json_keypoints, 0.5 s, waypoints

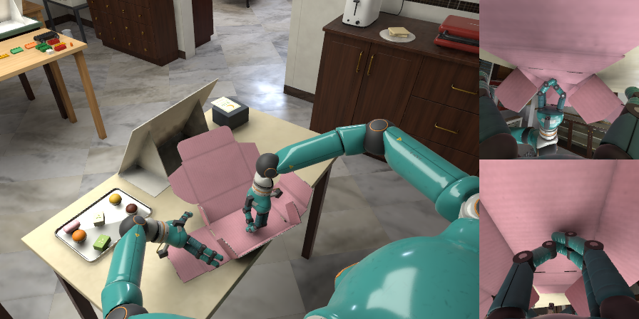R 538 7 17, 0 21 -98, -100 -5 -1, 0, tips 0 1 141, 12 -3 141, -12 1 145. L 562 148 32, -8 -81 -57, 100 -5 -7, 126, tips 0 102 126, 12 -102 129, -12 -101 129. Base. Camera -60 413 897, 65 -40 -64, -51 -86 1
{"right": {"points": [538.1, -18.8, 133.8, 548.1, 7.2, 16.7, 528.2, 6.3, 16.4], "thumb": [0.0, 0.9, 141.3], "index": [11.5, -3.3, 141.1], "middle": [-11.5, 1.3, 145.3]}, "left": {"points": [572.1, 246.1, 100.7, 634.9, 144.5, 26.6, 489.3, 152.1, 37.0], "thumb": [0.0, 102.0, 125.6], "index": [11.5, -102.3, 128.8], "middle": [-11.5, -101.2, 129.3]}, "base": [0.0, 0.0, 0.000]}

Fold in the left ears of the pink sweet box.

{"right": {"points": [538.6, -20.3, 123.6, 547.4, 5.8, 6.4, 527.4, 4.9, 6.3], "thumb": [0.0, 2.4, 141.2], "index": [11.5, -1.4, 144.0], "middle": [-11.5, -1.9, 144.1]}, "left": {"points": [581.8, 215.9, 93.8, 632.2, 107.6, 20.0, 488.9, 135.7, 25.6], "thumb": [0.0, 102.3, 125.3], "index": [11.5, -102.8, 128.4], "middle": [-11.5, -102.1, 128.4]}, "base": [0.0, -0.1, 0.000]}
